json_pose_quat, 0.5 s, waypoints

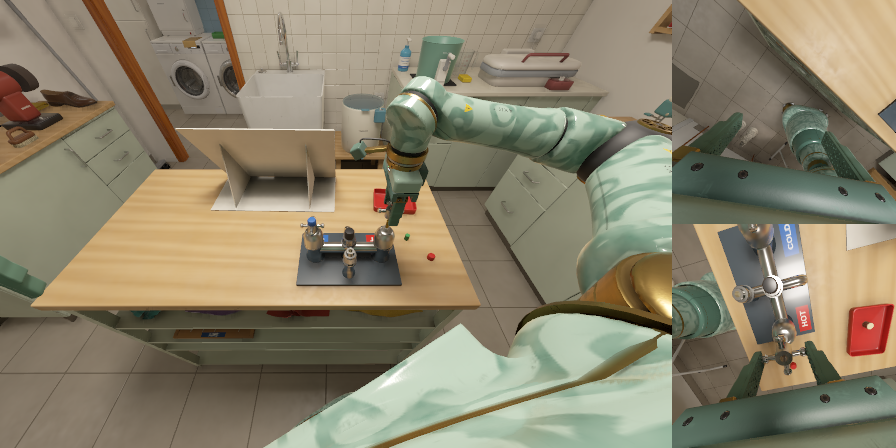R 392 -306 188, 0 0 -100, 89 -46 0, 57. L 414 303 281, 0 0 -100, 0 -100 0, 110. Base. Head -27 48. Camera 131 -36 538, 59 -30 -75, -45 -89 0
{"right": {"position": [0.392, -0.306, 0.188], "rotation": [0.002, -0.855, -0.519, -0.001], "gripper": 0.057}, "left": {"position": [0.414, 0.303, 0.281], "rotation": [0.000, -1.000, 0.000, 0.001], "gripper": 0.110}, "base": [0.000, 0.000, 0.000], "head": [-0.470, 0.842]}

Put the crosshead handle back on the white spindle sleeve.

{"right": {"position": [0.391, -0.306, 0.183], "rotation": [0.001, -0.855, -0.518, -0.002], "gripper": 0.047}, "left": {"position": [0.413, 0.303, 0.281]}}
